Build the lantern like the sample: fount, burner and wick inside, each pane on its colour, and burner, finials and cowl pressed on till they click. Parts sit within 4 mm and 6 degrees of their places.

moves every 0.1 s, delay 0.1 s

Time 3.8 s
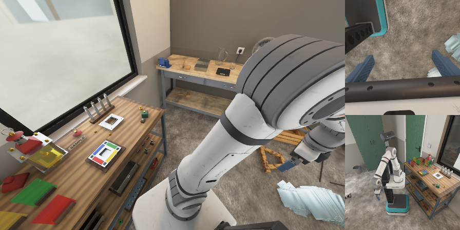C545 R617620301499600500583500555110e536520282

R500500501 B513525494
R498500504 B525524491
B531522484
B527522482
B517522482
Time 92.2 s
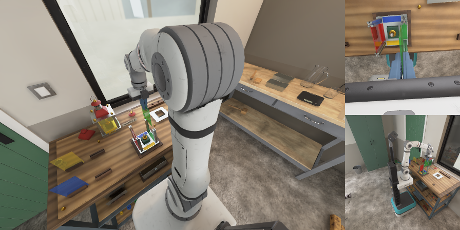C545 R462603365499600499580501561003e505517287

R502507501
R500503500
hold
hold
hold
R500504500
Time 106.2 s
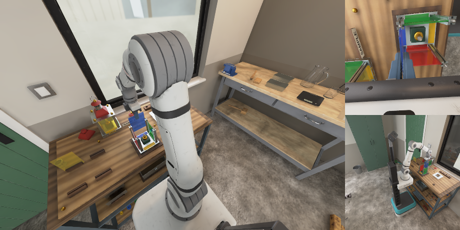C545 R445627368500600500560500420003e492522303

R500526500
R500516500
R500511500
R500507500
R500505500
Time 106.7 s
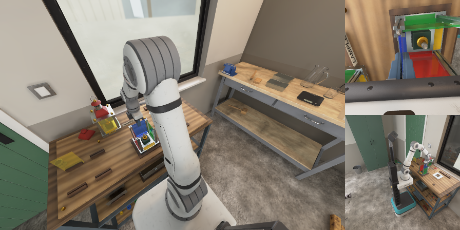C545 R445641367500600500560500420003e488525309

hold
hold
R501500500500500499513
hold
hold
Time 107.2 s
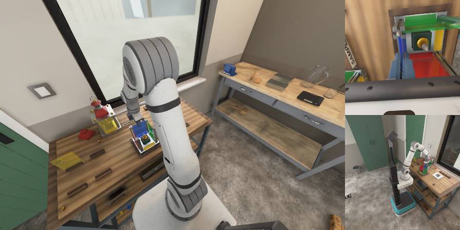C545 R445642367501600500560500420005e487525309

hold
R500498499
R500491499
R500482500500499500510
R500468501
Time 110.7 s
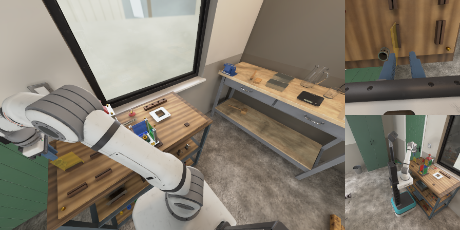C545 R359632311500600500560500420026e445543292

R500510500
R500503500
hold
R500500500
R500500500
R500500501
R497502505
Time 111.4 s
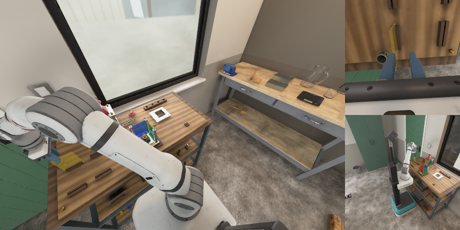C545 R359637311500600500560500420026e444544292

R494506509
R493513510
R495517508
R497518504
R499518501
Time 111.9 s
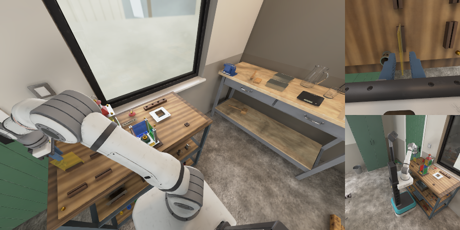C545 R357641315500600500560500420026e440548295

R500514500
R500509500500500500475
R500504500
hold
R501500500
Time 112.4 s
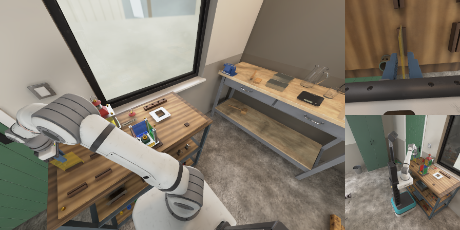C545 R356648315500600500560500420014e438550295

hold
R500500500
hold
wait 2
R500492500
R500483500
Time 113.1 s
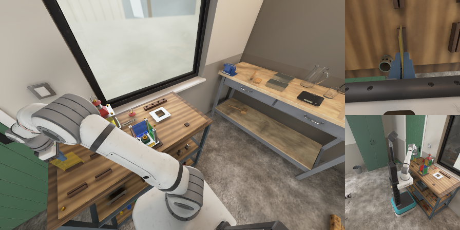C545 R356648315500600500560500420003e438550295

R503476500
R508473502
R521470506
R536469511
R548470514
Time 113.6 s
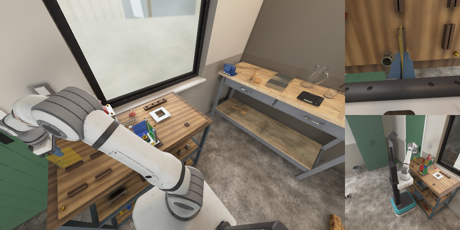C545 R361636316500600500560500420003e445544295

R553473515
R555475516
R556476517
R556476517
R556475517
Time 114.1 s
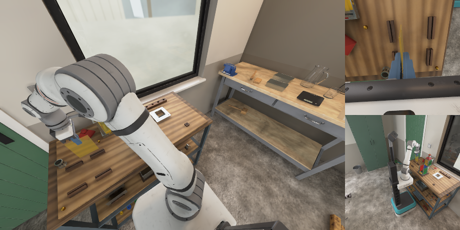C545 R388622325499600500560500420003e468528294

R556475517
R556475517
R556476517
R556476516
R556476517
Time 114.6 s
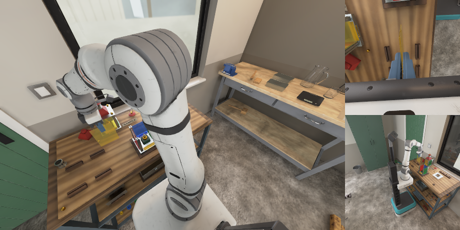C545 R418609334499600500560500420003e493519288

R557477517
R558481517
R557487517
R550498515
R539508513
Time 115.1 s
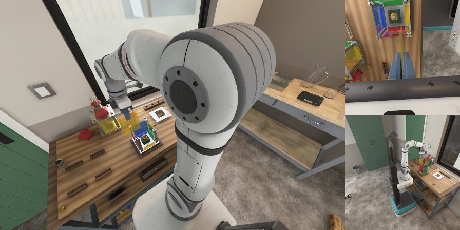C545 R449598343499600500560500420003e510517278

R524514509
R511516504
R503513501
R501508501
hold
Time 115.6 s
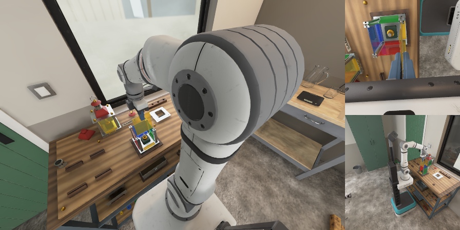C545 R460605347500600500560500420003e512517276

hold
hold
R500504499
R500508499500500499500
R500508499
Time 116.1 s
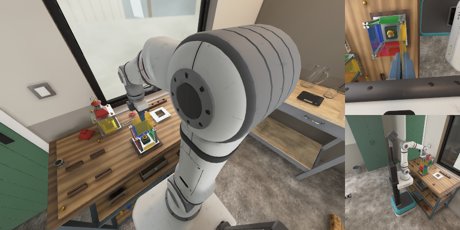C545 R461606347500600500560500420003e512517276

R499506500
R500505500
R500505500
R500504500
R500503500
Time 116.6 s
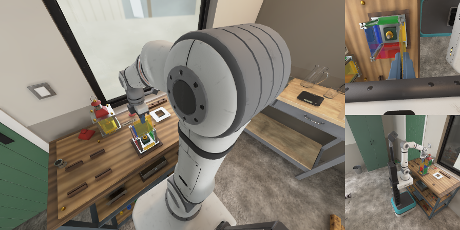C545 R460610347501600500560499420003e511517277

R501502500
hold
hold
hold
R500507500
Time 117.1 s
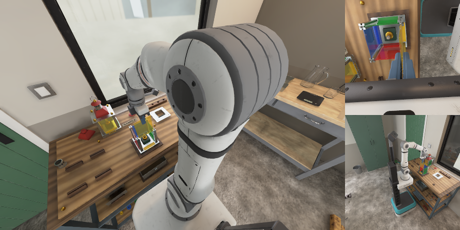C545 R461611347501600500560499420003e511517278

R500516500
R500527500
R500534500
R500541500
R500545500
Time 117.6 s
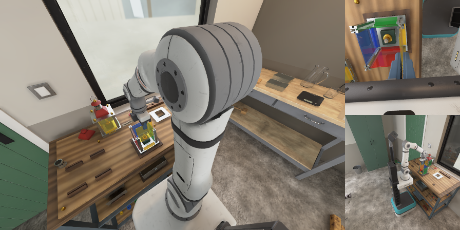C545 R461624347501600500560499420003e507517282

R500538499
R500526499
R500516499
R500511500
R500508500
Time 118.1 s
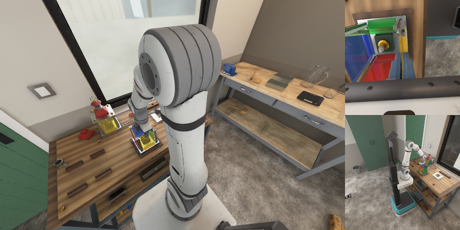C545 R460640347501600500560499420003e500518292

R501505500
hold
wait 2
R500500500500500500513
hold
hold
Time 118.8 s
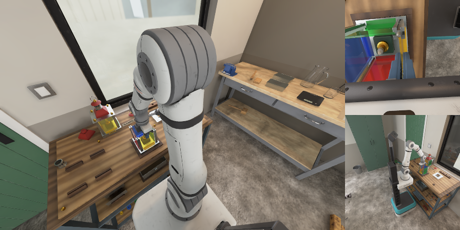C545 R461642347501600500560499420003e499518293

hold
hold
hold
R500495500
R500487500
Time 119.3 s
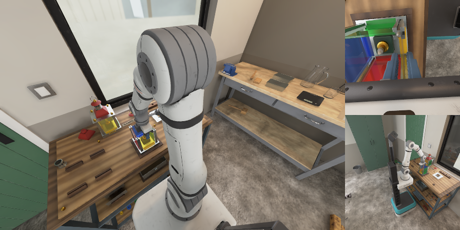C545 R461642347501600500560499420016e499519293

R500476501500500500540
R502466504500500500540
R507466513500500500540
R513475525500500500540
R517490538500500500540
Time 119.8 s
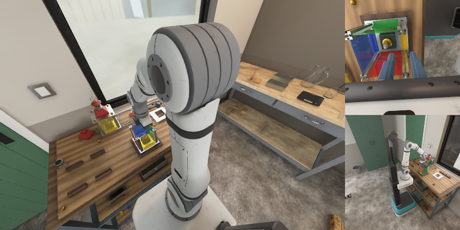C545 R462629349500600500560500420032e504517287

R521504548500500500540
R523513553500500500538
R521518555
R516520556
R511521557
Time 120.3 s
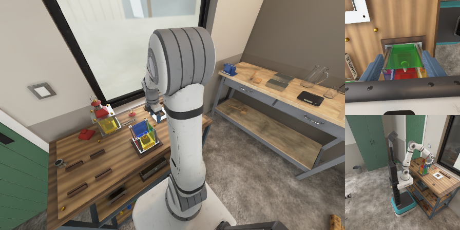C545 R472630374500600499560500420077e501520303

R505521557
R499520557
R494521557
R492525556
R491530550
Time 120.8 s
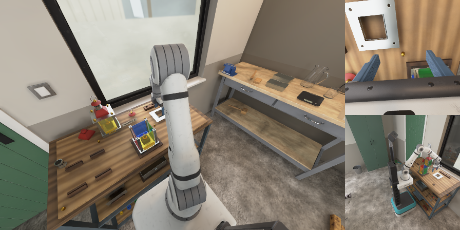C545 R474641405500600499560499420088e496533330

R492535541
R493535528
R496530515
R498522506
R499513502
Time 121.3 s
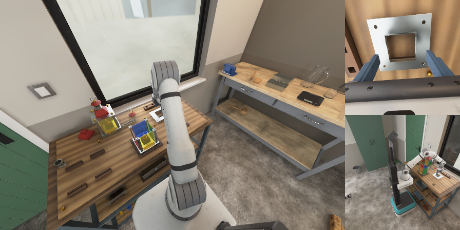C545 R471658424500600499560499420088e492549348

R499507501
hold
hold
hold
R500504499
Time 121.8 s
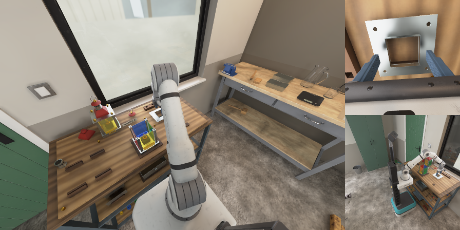C545 R471662424500600500560500420088e491551350

R501509498
R501512498
R500511499
R500509500
R500506500500500500468
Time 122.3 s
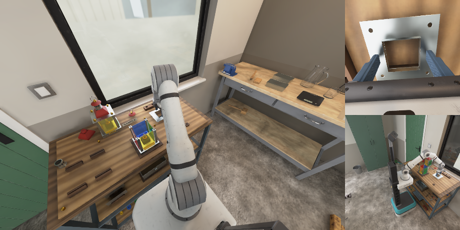C545 R471667424500600500560500420088e491553352

R500504500
hold
hold
hold
hold
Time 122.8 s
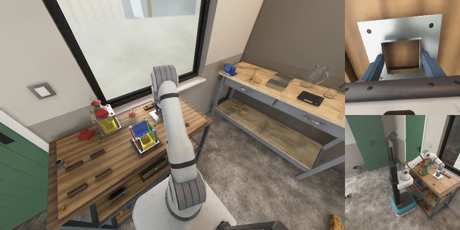C545 R471668424500600500560500420070e491554352

hold
hold
R500492500
R500482500
R500468499
R500457498
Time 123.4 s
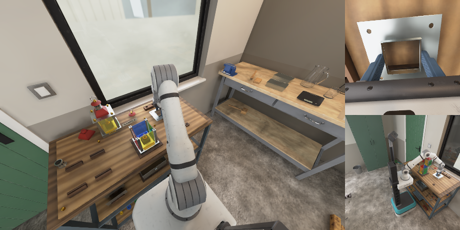C545 R471665424500600500560500420069e491552351

R499449495
R497445489
R495445480
R492448472
R489457462
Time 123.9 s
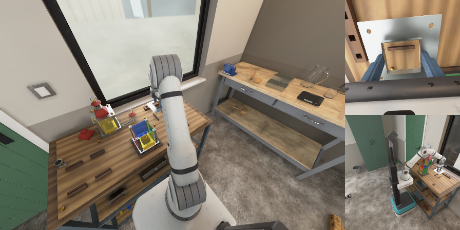C545 R469638419500600500560500420069e493540338

R487467454
R486479448500500500500
R485488444
R484494443
R483498443
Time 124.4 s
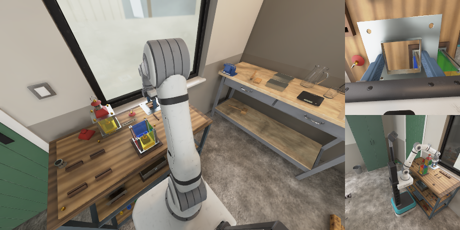C545 R463623394500600501560501420069e495526316

R484500443
R485502444
R486505451
R488508461
R492511475
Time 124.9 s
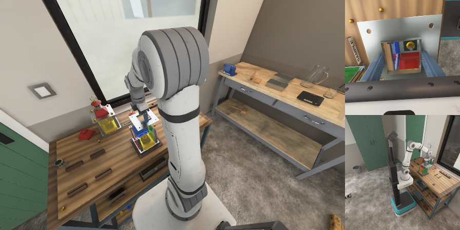C545 R455623364500600501560500420069e498519297

R497512487
R499510495
R499506499
R500503500
hold
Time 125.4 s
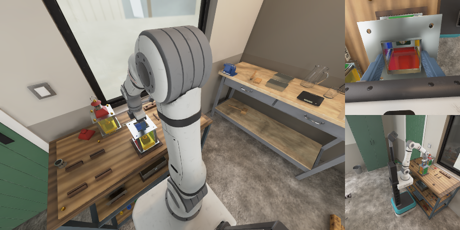C545 R452629357500600500560500420069e498519294

hold
R500499500
hold
R500501500
R500503500
R500504499
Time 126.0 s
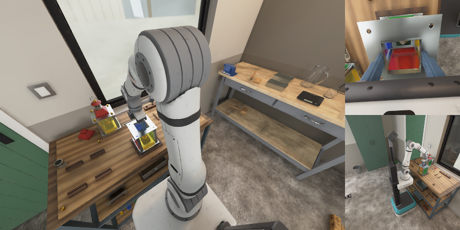C545 R452630357500600500560500420069e498519295

R500504499
R500505500
R500507500
R500506500
R500504500
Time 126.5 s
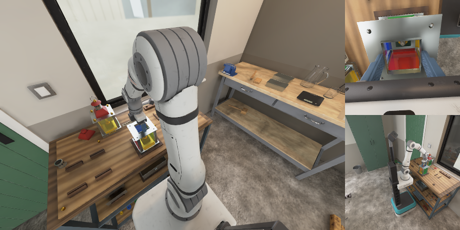C545 R453633357500600500560500420069e497519296

hold
hold
hold
R500500500501501500513
hold
R500500500500500500500
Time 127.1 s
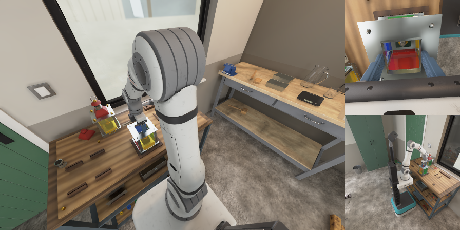C545 R452633357500600501559500419071e496520297

hold
R501499500
R502492500
R505484502
R517481506
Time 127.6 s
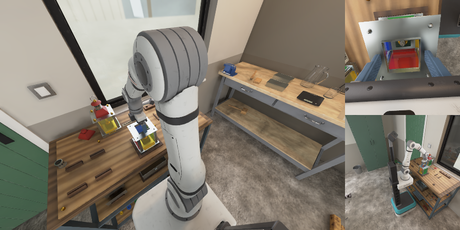C545 R453631357500600500559500420082e497519296

R531482511500500500460
R544485516500500500460
R550488521500500500460
R541490527
R526490533
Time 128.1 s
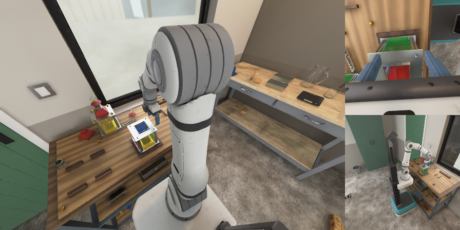C545 R473623365499600500559501420082e504518292

R504490539500500499460
R485493543500500499460
R475503540
R474516534
R479533526
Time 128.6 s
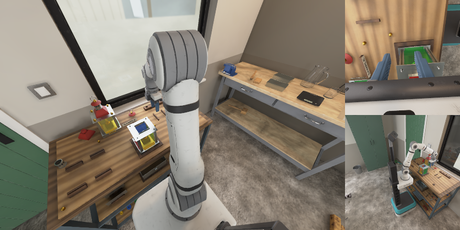C545 R469621386500600500559500420040e500521306

R484547520
R489557513
R494559507
R497556502
R499551500
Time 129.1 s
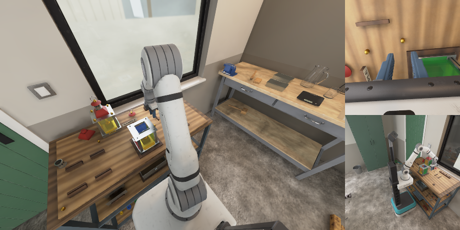C545 R463648394500600500559500420032e491531325

R500540500
R500529499
R500517499
R500510500
hold
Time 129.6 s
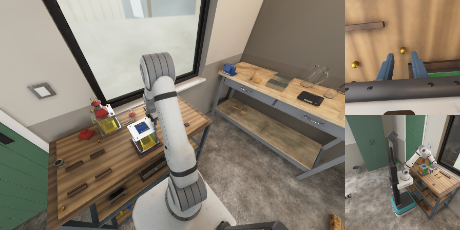C545 R462665394500600500559500420032e487539335

hold
R500499500
hold
R500501500
R501504499
R502508499
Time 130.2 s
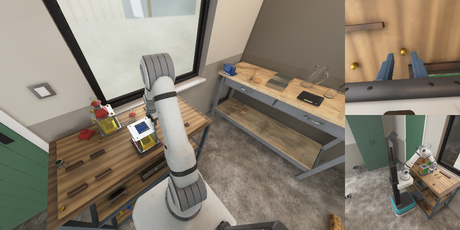C545 R463666394500600500559500420032e487539336

R502511499
R501512500
R500509500
R500506500500500500468
R500503499
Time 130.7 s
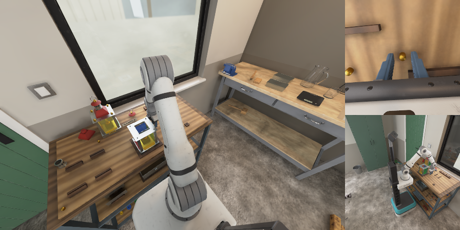C545 R463671394500600500559500420032e486542339

R500502500
R500501500
hold
hold
hold
